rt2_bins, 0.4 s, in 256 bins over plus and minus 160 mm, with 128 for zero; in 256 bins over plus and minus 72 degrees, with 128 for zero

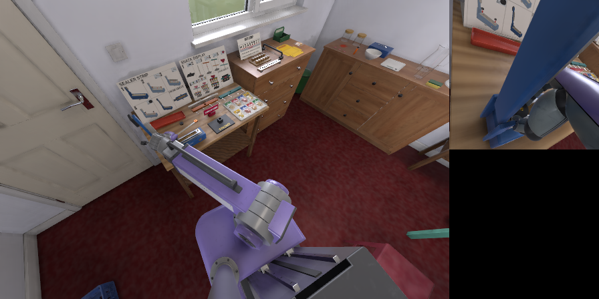R 635 218 90, 10 8 -99, 87 -49 5, 24, tips 14 27 122, 24 66 123, 7 67 122, -9 31 78, -18 32 70. Base. Camera 19 142 831, 49 -24 -84, -43 -90 0

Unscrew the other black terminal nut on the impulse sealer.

0 128 128 127 128 128 167 243 130 146 120 127 119 126 127 119 124 128 127 125 130 127 124 128 128 128
